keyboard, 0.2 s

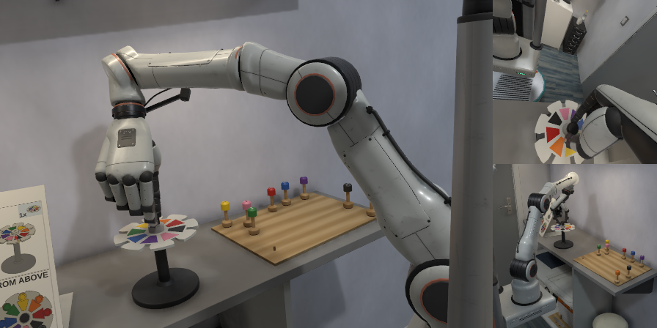R -218 289 775, 0 97 25, 3 25 -97, 11, tips 21 44 176, 22 89 178, 9 63 100, -14 57 89, -30 56 80. Base. Camera 469, -2 26 97, 100 10 0

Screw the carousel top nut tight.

> a1 r1 e11 x11 middle 0 0 -2 ring 0 0 -2 little 0 1 -1
